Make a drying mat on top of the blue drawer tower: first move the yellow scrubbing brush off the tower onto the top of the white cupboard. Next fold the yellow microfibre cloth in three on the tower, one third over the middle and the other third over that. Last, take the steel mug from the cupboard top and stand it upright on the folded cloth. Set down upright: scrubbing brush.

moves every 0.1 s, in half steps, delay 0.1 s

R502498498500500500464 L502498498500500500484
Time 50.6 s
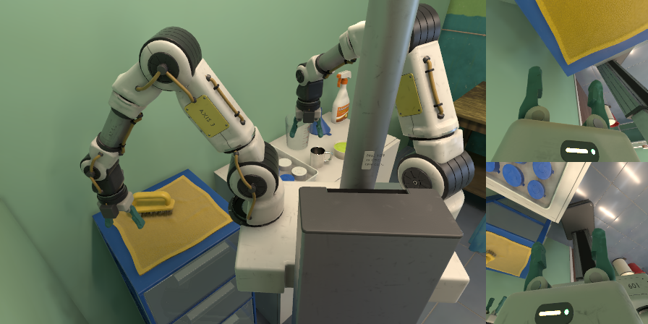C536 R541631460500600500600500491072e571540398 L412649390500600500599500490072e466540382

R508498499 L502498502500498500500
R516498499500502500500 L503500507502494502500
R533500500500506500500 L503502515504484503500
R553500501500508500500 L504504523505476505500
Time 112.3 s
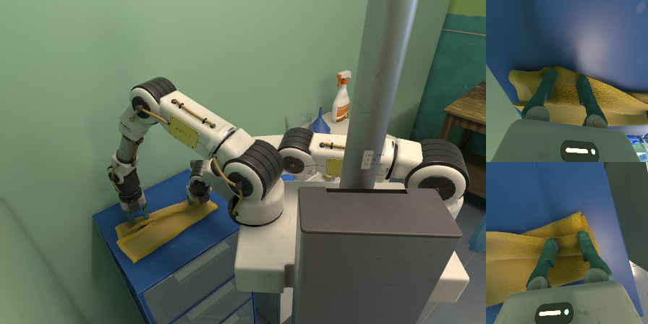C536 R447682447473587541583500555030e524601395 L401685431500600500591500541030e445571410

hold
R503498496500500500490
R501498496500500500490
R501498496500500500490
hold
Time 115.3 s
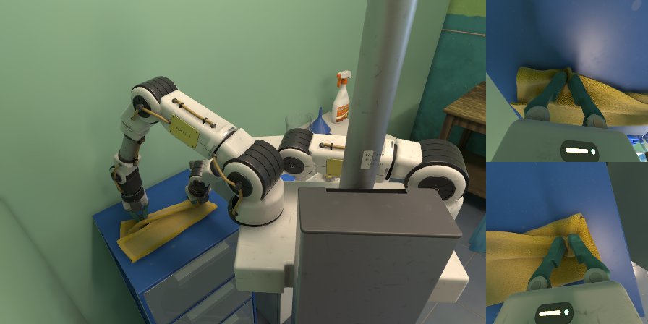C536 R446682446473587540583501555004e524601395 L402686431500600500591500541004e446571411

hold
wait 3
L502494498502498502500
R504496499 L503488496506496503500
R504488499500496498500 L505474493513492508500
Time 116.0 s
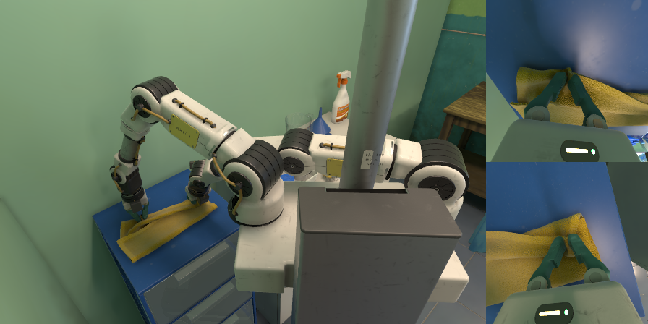C536 R446682446473587540583501555004e524601395 L402685431499600500591500541004e446571411

R505476497500494498500 L506460489518488511500
R507468497498492498500 L509450485523486516500
R507464497498488500500 L512446480527484517500
R507466495496484497500 L515448474529484517500
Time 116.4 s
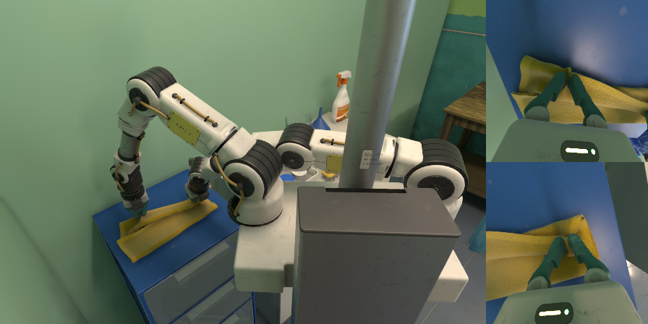C536 R447678446473588539582500558004e525597396 L403679430492599511588502548004e448563404

R507470493496482497500 L516454468527484517500
R507476493495478495500 L519466465527484517500
R507484493495478495500 L523480463527484517500
R508498489496482497500 L523498460527484517500
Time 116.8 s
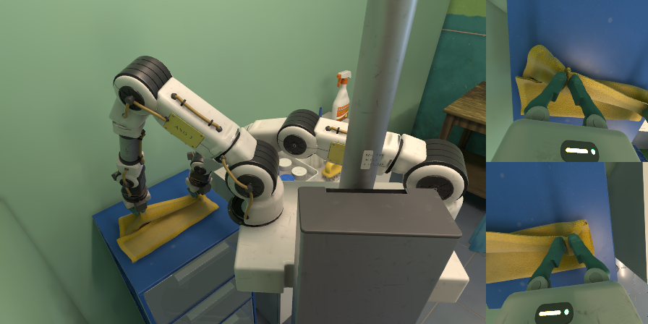C536 R448672445470590532572500569004e527589399 L407670423476592530581502559004e449553380

R508508489498490500500 L523516460527486517500
R510522488 L523534461522488514500
R510528490 L524542466516492511500
R510530492 L521540473509496506500e485554447
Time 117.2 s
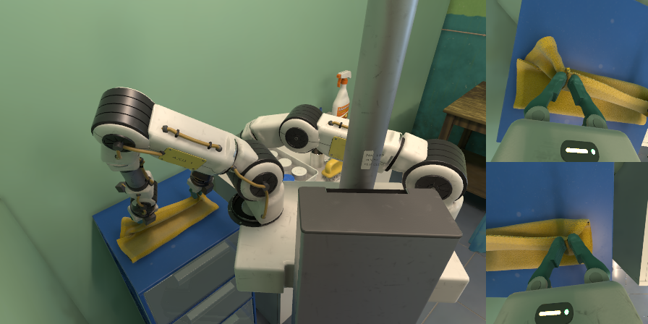C536 R449675443469590529568500573004e527589399 L411674416463584540575501566003e445564357

R507522495 L515528484e490534476
R505512497 L509514494e494512497
L505506497
hold
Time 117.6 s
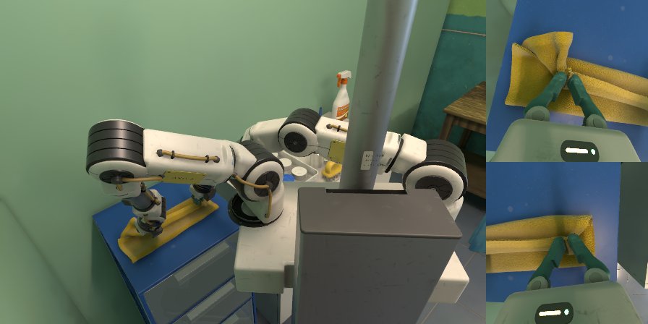C536 R450679442469590529568500573004e527591399 L413679413461582543574500567003e444568354

hold
hold
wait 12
R504500501500500500528 L502498500500498500529
hold
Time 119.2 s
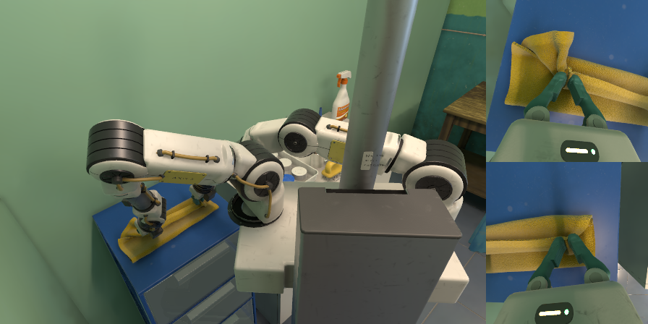C536 R449679442469590529568500573004e527591399 L413679413462582542574500567003e444568354

hold
hold
hold
hold
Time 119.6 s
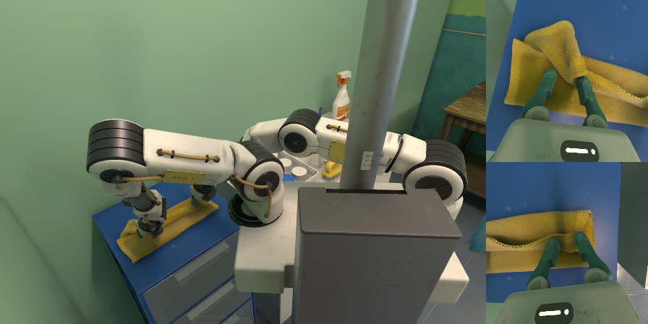C536 R450679443469590529568500573031e527591399 L413679413461582542574500568033e444568354

hold
hold
R502496498 L502496498
R507490495498500498500 L508486491498500498500e508478510
R512482490497502495500 L511474482493500495500e518458524
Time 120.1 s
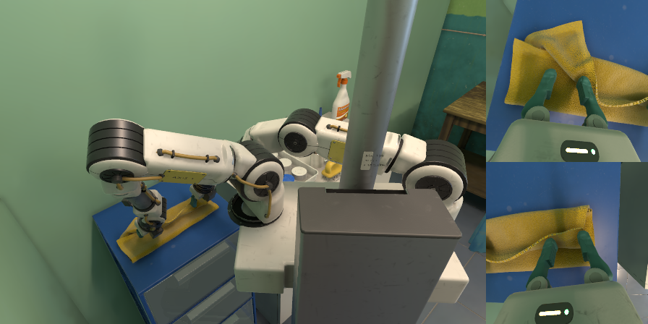C536 R450679442469591529568500573032e527590399 L413678412462582542574500568033e445566355

R523470486493504493500 L513458474486500489500e531432540
R529458483490504490500 L509450471481500482500e542420558
R534450492488504488500 L498450477478500478500
R533450500488502488500 L488456488476500477500
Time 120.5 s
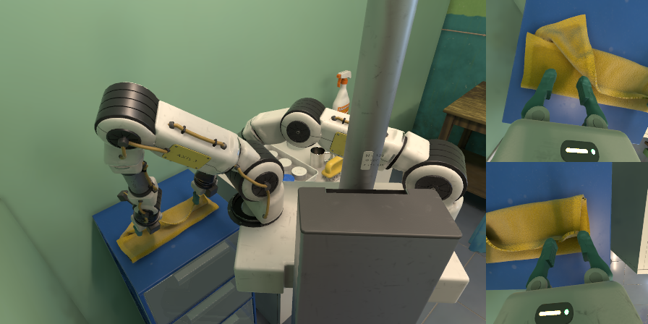C536 R455672440475594524570500572032e529582399 L415670407471590532574500567033e452552365

R523462506490502490500 L486466498481500482500
R515476507 L490478500488500490500
L496488499
R504494499 L498494498
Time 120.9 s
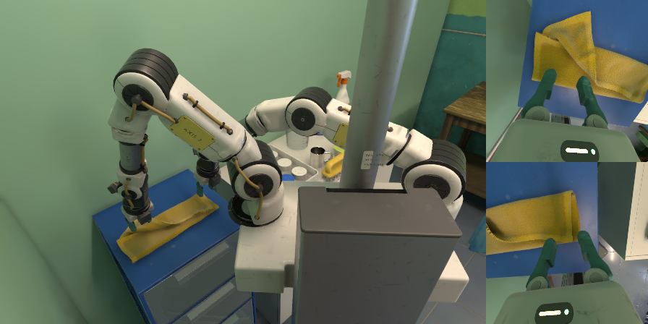C536 R458666441480596520570500571032e531578401 L412665407479595523574500567033e456547376

hold
hold
R502498500500500500516 L502498500498500500493
R498502500 L499500506496502497500
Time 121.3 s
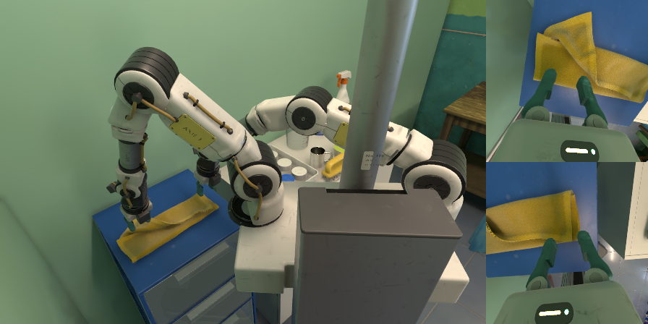C536 R458666441480596520570500571032e531578401 L412665406479595523574500567033e456547376

R494506499 L494502513494506497500
R484516497 L486508524489512492500
R476522498502500502500 L480512535484518489500
R470532497504500503500 L472516544480524488500
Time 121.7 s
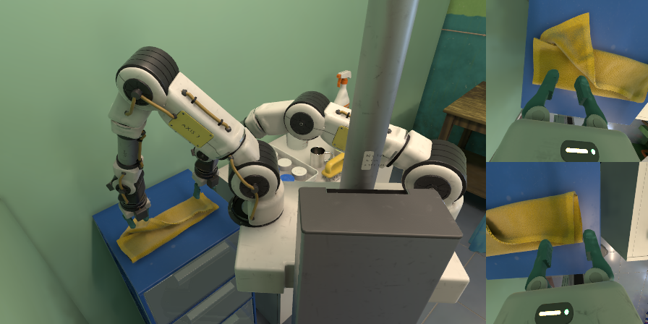C536 R455669441480596520570500571048e529584401 L410667411485597518579501562026e454549384

R470538499504500503500 L469516549476526488500
R478540498 L468518551476526486500
R488536498502500502500 L470518552476526486500
R496530497 L472526546478524488500
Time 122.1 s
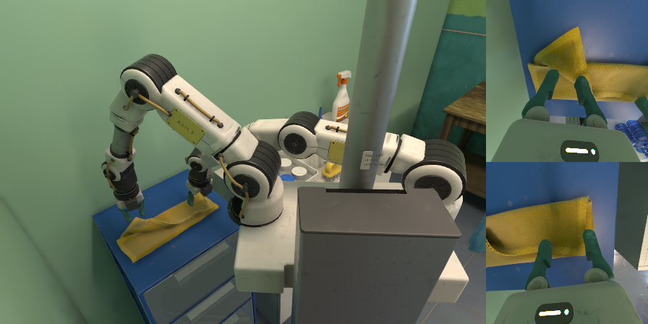C536 R450677440479595521570500571048e527595400 L403671421497600504589501546026e449557398

R500526498 L475532540479520490500
R502520498 L483544527487514494500
R504514499 L491548515
R504512499 L499544504500502500500
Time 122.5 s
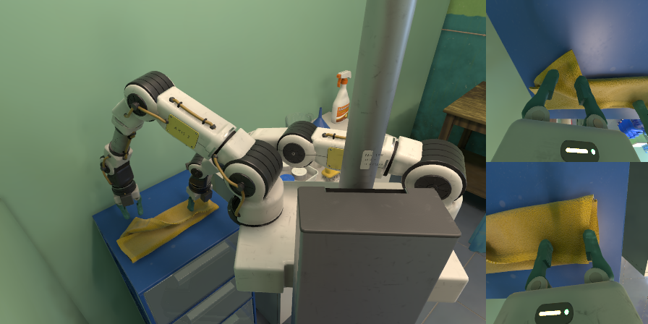C536 R449682441478595522570500571048e526599400 L399679427503600493593500537026e445569406

R505510497 L502532500
R505510497 L502522498
R503508496 L500516498
R502506498 L502510498
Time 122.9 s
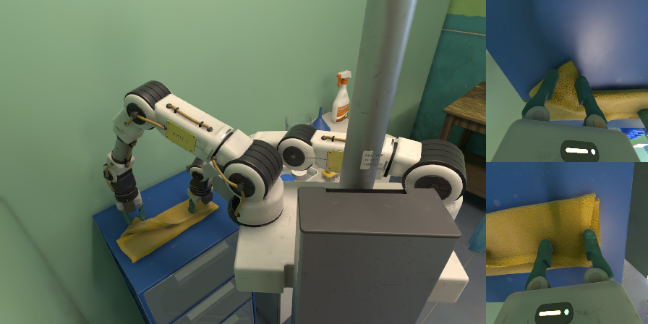C536 R449684440478595522570500571048e526602400 L399685428502600493593500536026e443573407

L502502498
hold
hold
L502500498500500500490
L502502498500500500490
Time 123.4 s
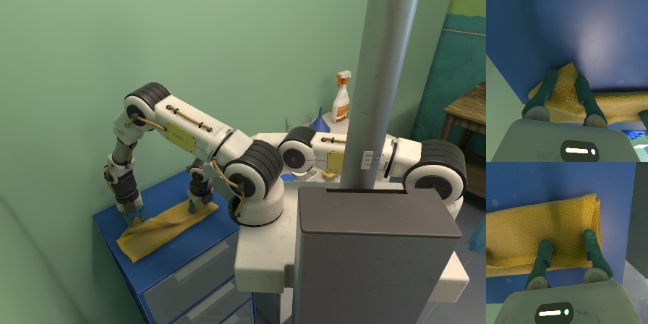C536 R449684441478595522570500571048e526602400 L399685428502600494593500536025e443573407

L502502498500500500490
hold
L500502500500500500492
L500502500500500500492
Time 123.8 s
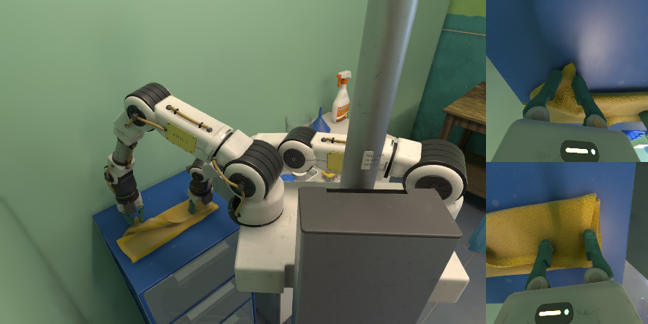C536 R449684441478595522570500571048e526602400 L399686428502600494593500536005e443574407

L502500498500500500495
hold
hold
hold
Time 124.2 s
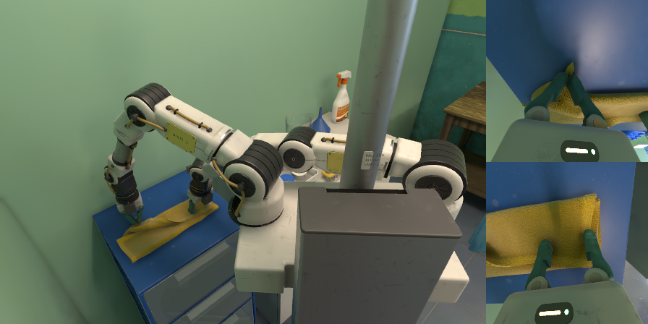C536 R449684441478595522570500571048e526602400 L399686428502600494593500536000e443574407

L502486500500500500532
L502474500
L502470502500506500500
L502474500502512500500
L502480502502524500500
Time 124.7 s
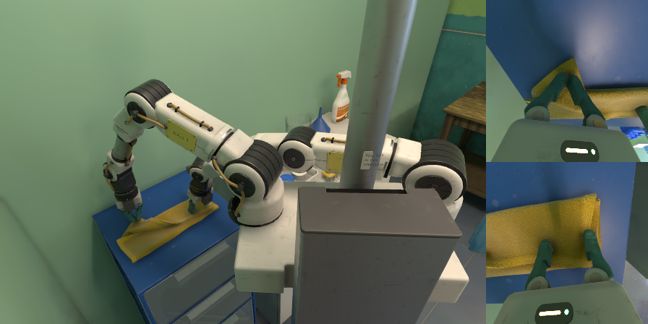C536 R449684441478595522570500571048e526602400 L399682428502600494594500534006e444570406

L504484503502532500500
L504488503504538499500
L506492503504540499500
L506494501504540501500
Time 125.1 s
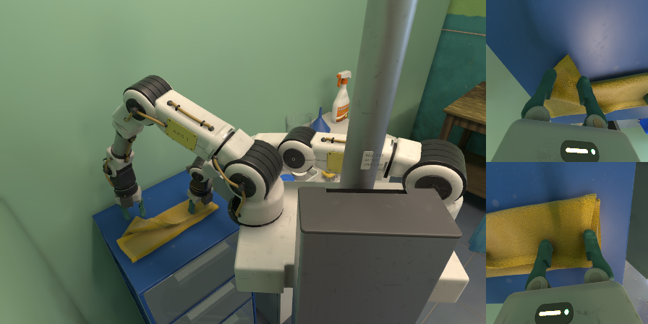C536 R449684441478595522570500571048e526602400 L399679429501600495599500516032e444568405

L506494503504540501500
L506494503504540501500
L506496503504542499500
L506498503504540501500
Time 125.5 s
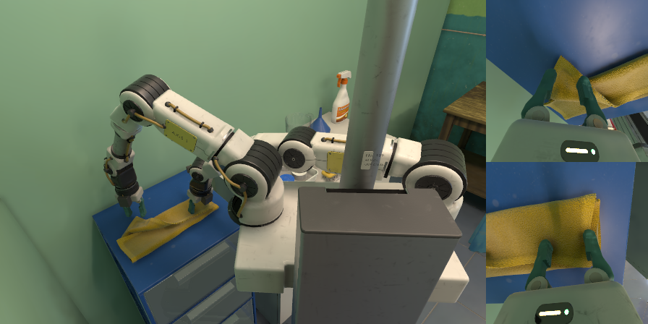C536 R449684441478595522570500571048e526602400 L400679429500600498599500485032e443567401

L506502503504536501500
L504506503502528500500
L504512501502520498500
L502520500500510500500
